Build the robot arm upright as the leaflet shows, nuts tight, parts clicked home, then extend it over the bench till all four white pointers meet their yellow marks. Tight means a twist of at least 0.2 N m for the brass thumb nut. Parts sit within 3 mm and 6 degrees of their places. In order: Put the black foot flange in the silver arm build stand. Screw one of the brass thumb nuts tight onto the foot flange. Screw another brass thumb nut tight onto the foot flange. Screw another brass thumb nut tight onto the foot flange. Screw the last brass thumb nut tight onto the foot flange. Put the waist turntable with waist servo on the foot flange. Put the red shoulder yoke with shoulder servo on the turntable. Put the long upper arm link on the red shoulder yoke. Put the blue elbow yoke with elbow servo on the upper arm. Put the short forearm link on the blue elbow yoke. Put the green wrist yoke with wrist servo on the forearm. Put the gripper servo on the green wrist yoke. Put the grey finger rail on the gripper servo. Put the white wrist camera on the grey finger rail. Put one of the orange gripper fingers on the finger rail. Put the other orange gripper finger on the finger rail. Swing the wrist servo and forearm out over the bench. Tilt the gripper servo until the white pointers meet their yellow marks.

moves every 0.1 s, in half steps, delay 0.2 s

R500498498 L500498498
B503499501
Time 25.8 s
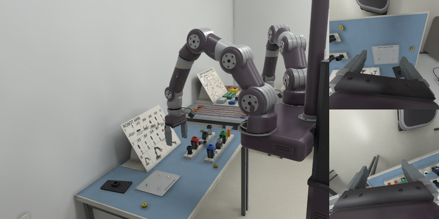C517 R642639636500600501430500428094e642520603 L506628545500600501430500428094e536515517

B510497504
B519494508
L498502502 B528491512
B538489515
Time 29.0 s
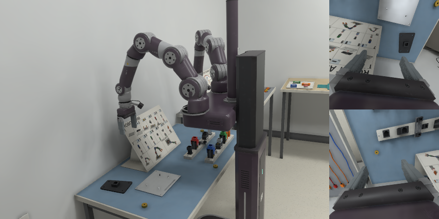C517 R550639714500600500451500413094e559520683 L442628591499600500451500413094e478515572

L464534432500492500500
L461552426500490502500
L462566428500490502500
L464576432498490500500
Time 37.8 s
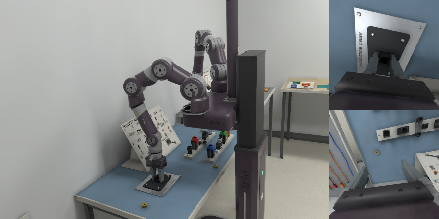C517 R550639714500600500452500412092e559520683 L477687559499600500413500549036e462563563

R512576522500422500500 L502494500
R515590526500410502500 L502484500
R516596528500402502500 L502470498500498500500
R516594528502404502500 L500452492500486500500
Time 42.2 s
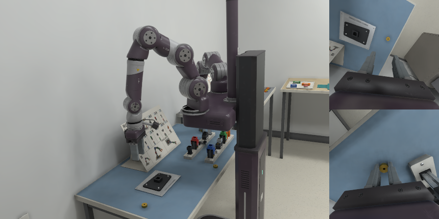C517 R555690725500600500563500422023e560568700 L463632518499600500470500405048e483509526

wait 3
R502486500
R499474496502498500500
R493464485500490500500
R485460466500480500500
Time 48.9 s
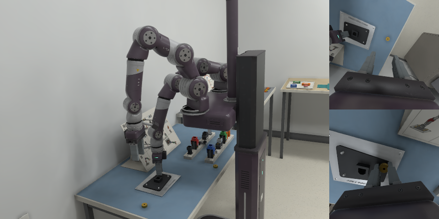C517 R479686574500600500507500600023e509569591 L463632517499600501470500405048e483509526

R503502504500614500500
R503502504500614500500
R503502504502614500500
R503500504502612500500
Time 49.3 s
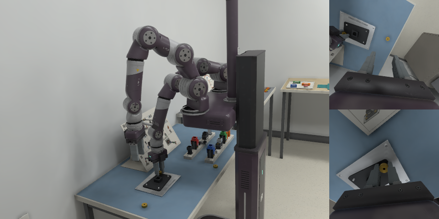C517 R479687574500600500584500554023e509569591 L463632517499600501470500405048e483509526

R503500504502614500500
R503500504502616500500
R503500504502612500500
R503500504502612500500
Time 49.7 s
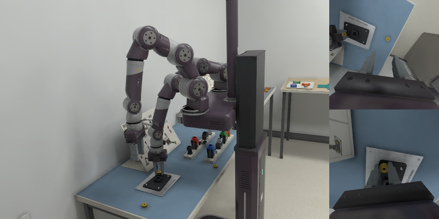C517 R479687574500600500596500474023e509569591 L462632517499600501470500405048e483509526

R503500504502614500500
R503500504502614500500
R502498502502612500500
R502498502502612500500
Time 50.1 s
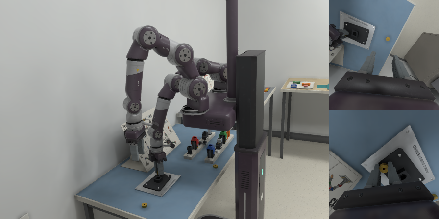C517 R479687574500600500545500411023e509569591 L462632517499600501470500405048e483509526

R502498502502612502500
R502498502502612502500
R502498502502610500500
R502498502502612500500
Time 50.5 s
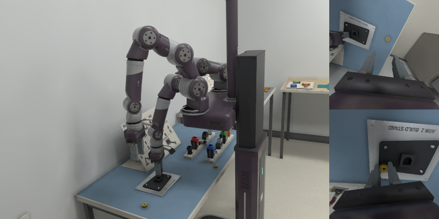C517 R479687574500600500464500407023e509569591 L462632517499600501470500405048e483509526

R502498502502612500500
R502498502502612500500
R502496502502614500500
R502494502502614502500
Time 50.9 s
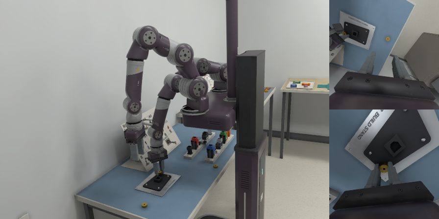C517 R479687574500600500407500463023e509569591 L462632517499600501470500405048e483509526

R502494502502612502500
R500492502502612502500
R500490502502604502500
R500490502502566502500
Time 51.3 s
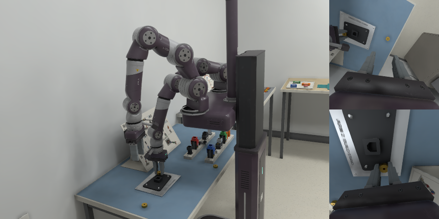C517 R479687574500600500406500535023e509569591 L462632517500600501470500405048e483509526

hold
hold
R500490502500500500500
hold
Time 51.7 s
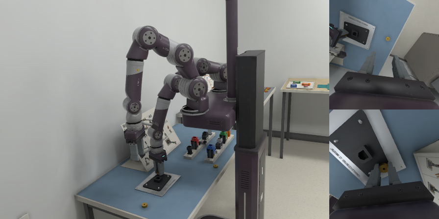C517 R479687574501600500435500576023e509569591 L462632517499600501470500405048e483509526

hold
R500490502498454502513
R502490502498406500500
R504494501500386500500
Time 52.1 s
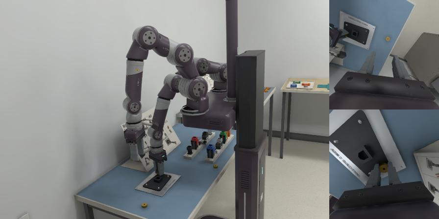C517 R479687574501600500433500574026e509569591 L462632517499600501470500405048e483509526

R502498500500386500500
R500500500500386500500
R500500502500386500500
R502498502500386498500
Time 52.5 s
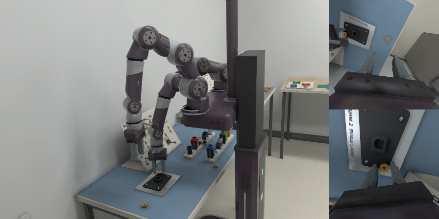C517 R479685574500600500401500511036e509568591 L462632517499600501470500405048e483509526

R504498501500386498500
R502498502498390500500
R502498502498388500500
R502498500500388500500
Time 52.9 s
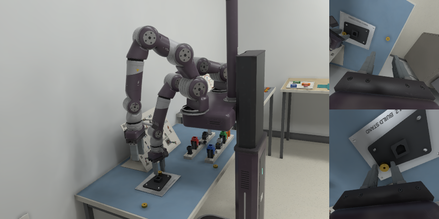C517 R479686574500600500433500426036e509568591 L462632517499600501470500405048e483509526

R502500500500388498500
R502498500500388498500
R502498502500386500500
R502498502500386500500
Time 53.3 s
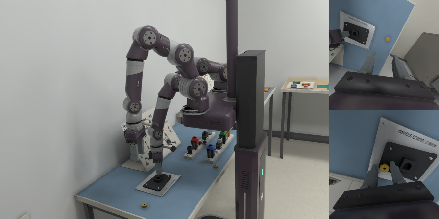C517 R479686574500600500510500400036e509568591 L462632517499600501470500405048e483509526

R502498502500386500500
R500498500498386500500
R502500500498388500500
R502500502500388500500
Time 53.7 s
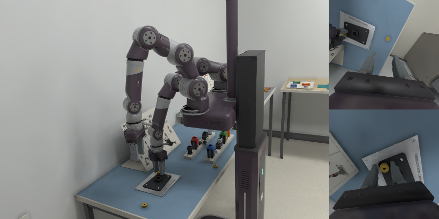C517 R479686574500600500581500441036e509568591 L462632517499600501470500405048e483509526

R502498502500386500500
R500498500500388500500
R502498500500388500500
R502498502500388500500
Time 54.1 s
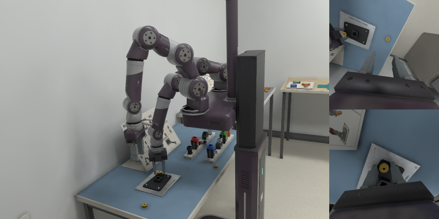C517 R479686574500600500598500520036e509568591 L462632517499600501470500405048e483509526

R502498502500386500500
R502498502498386500500
R502498500498388498500
R500498500500388500500
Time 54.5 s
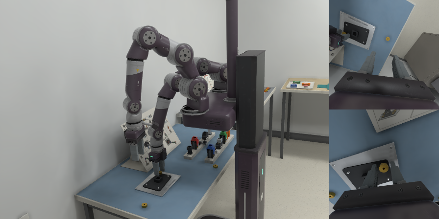C517 R479686574500600500550500586036e509568591 L462632517499600501470500405048e483509526

R500500500500394500500
R502500502500432500500
R502498502
hold
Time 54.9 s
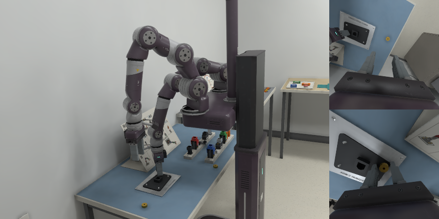C517 R479686574500600500482500598036e509568591 L462632517499600501470500405048e483509526

hold
R502498502500546500471
R502498502500592500500
R502498500500612502500
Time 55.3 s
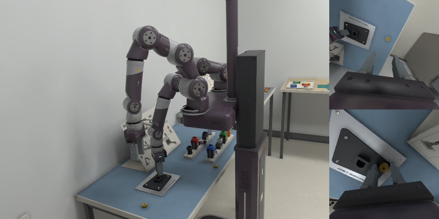C517 R479686574500600500475500597036e509568591 L462632517499600501470500405048e483509526

R502498502500614502500
R503498504500614500500
R503498504500614500500
R503500504502612500500
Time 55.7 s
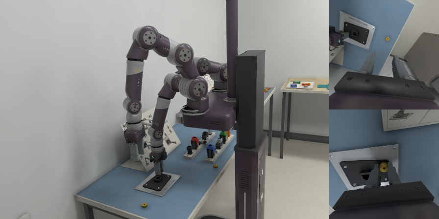C517 R479686574500600500553500585023e509568591 L462632517499600501470500405048e483509526

R503500504502614500500
R503500504502612500500
R503500504502612500500
R503500504502612500500
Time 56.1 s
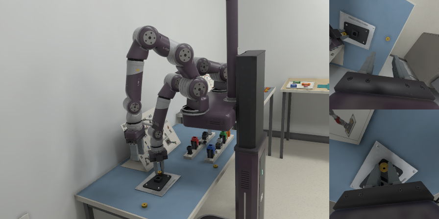C517 R479686574500600499599500517023e509568591 L463632517499600501470500405048e483509526

R503500504502614500500
R503500504502614500500
R503500504502612500500
R503500504502610500500
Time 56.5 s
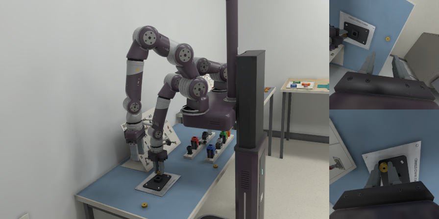C517 R479686574500600500578500438023e509568591 L462632517499600501470500405048e483509526

R503500504502612500500
R503500504502614500500
R503500504502614500500
R503500504502614500500
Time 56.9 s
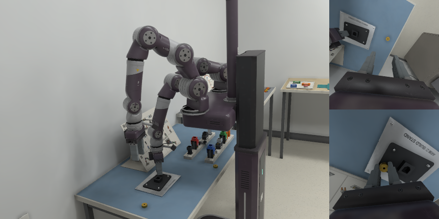C517 R479686574500600500507500400023e509568591 L462632517499600501470500405048e483509526

R503500504502612500500
R503500504502612500500
R502500502502612500500
R502500502502612500500
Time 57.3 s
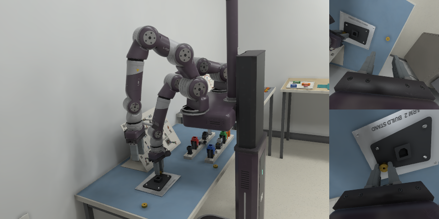C517 R479686574500600499438500421023e509568591 L462632517499600501470500405048e483509526

R502500502502614500500
R502500502502614500500
R502500502502612500500
R502500502502612502500
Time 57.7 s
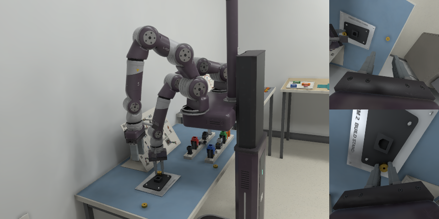C517 R479686574500600500400500504023e509568591 L462632517499600501470500405048e483509526

R502500502502606502500
R502500502500566500500
R502500502500524500500
hold
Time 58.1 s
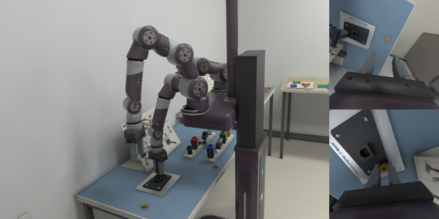C517 R479686574500600500431500573023e509568591 L462632517499600501470500405048e483509526

hold
R502500502500454500513
R502500502500408500500
R502500502500388500500
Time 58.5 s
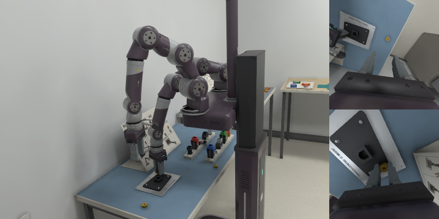C517 R479686574500600500432500573023e509568591 L462632517499600501470500405048e483509526

R500498502500386500500
R500498500500386500500
R502498500498388500500
R502498502498388498500
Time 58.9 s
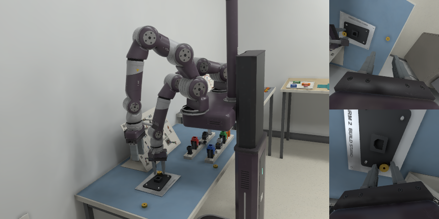C517 R479686574500600501400500500036e509568591 L462632517499600501470500405048e483509526

R502498502500388498500
R502498500500388500500
R502498500498386500500
R502498502500388500500
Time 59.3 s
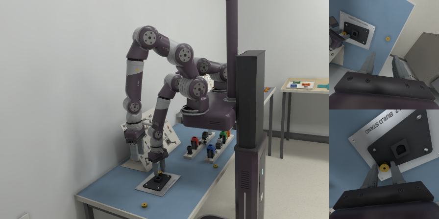C517 R479686574500600500433500426036e509568591 L462632517499600501470500405048e483509526

R502498502500386500500
R502498500500386498500
R500498500500388498500
R500498502500386500500
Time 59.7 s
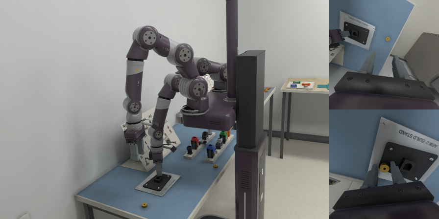C517 R479686574500600500510500400036e509568591 L462632517499600501470500405048e483509526

R502498502498388500500
R502498502498388500500
R502498502500388500500
R502498500500386500500
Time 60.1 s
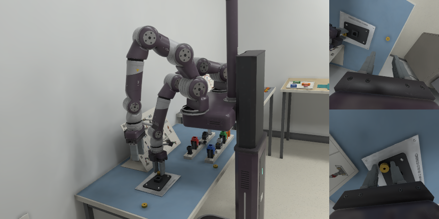C517 R479686574500600500581500441036e509568591 L462632517499600501470500405048e483509526

R502498500500386500500
R502500500500388500500
R502500502500388500500
R502498502498386500500
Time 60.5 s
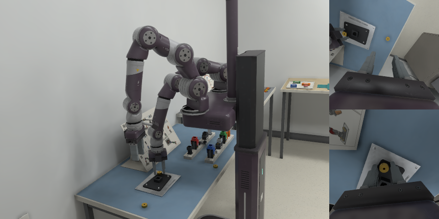C517 R479686574500600500598500520036e509568591 L462632517499600501470500405048e483509526

R502498502498388500500
R500498500500388500500
R502498500500388500500
R502498500500388500500
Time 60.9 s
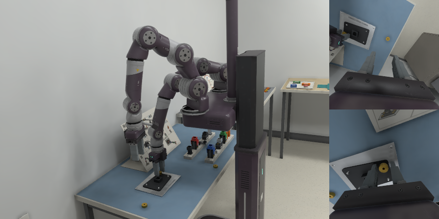C517 R479686574500600500550500586036e509568591 L462632517499600501470500405048e483509526

R502498502500396500500
R502498502500432500500
R502498502498474500500
hold
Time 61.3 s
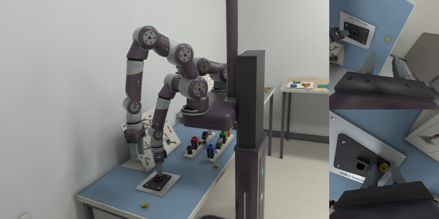C517 R479686574500600501476499597036e509568591 L462632517499600501470500405048e483509526

hold
R500498500500548500471
R500498500502594500500
R500498502502612500500
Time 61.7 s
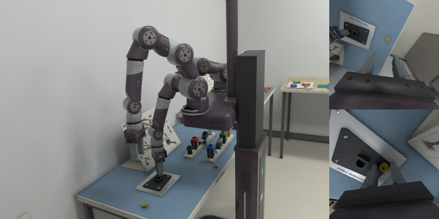C517 R479686574500600500475500597034e509568591 L462632517499600501470500405048e483509526

R502498502500614500500
R502500502500614502500
R503500504502612502500
R503500504502612500500
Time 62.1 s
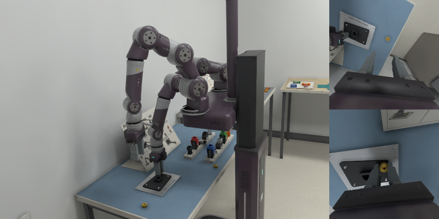C517 R479686574500600500554500584023e509568591 L462632517499600501470500405048e483509526

R503500504502614500500
R503500504502612500500
R503500504502612500500
R503500504502614500500
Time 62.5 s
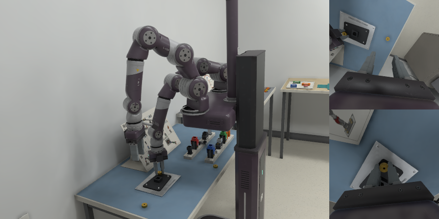C517 R479686574500600500599500517023e509568591 L462632517499600501470500405048e483509526

R503500504502614500500
R503500504502614500500
R503500504502612500500
R503500504502614500500
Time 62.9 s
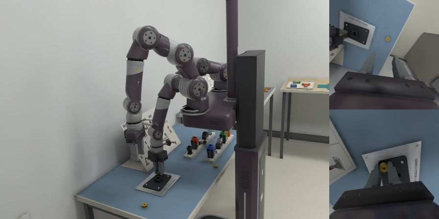C517 R479686574500600500579500438023e509568591 L462632517499600501470500405048e483509526

R503500504502612500500
R503500504502614502500
R503500504502614502500
R503500504502612500500
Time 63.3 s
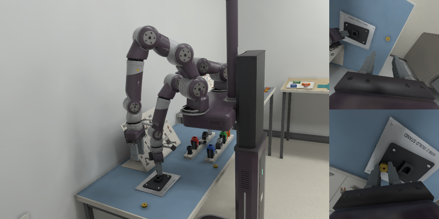C517 R479686574500600500506500400023e509569591 L462632517499600501470500405048e483509526

R503500504500612500500
R502500502502612500500
R502500502502612500500
R502500502502614502500
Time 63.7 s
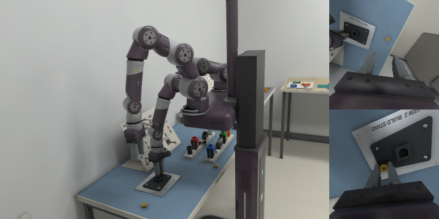C517 R479686574500600500430500428023e509569591 L462632517499600501470500405048e483509526

R502500502502614502500
R502500502500612502500
R502500502500612502500
R502500502500614502500
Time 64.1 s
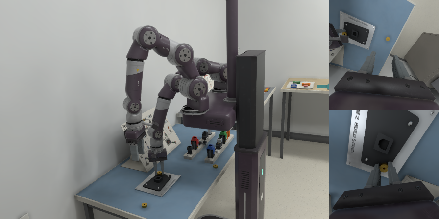C517 R479686574500600500400500504023e509569591 L462632517499600501470500405048e483509526

R502500502500606502500
R502500502502566500500
R502500502502524500500
hold
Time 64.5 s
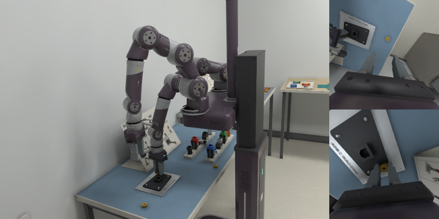C517 R479686574500600500432500573023e509569591 L462632517499600501470500405048e483509526

hold
R502500502500452500513
R502500502500406500500
R502500502500388500500
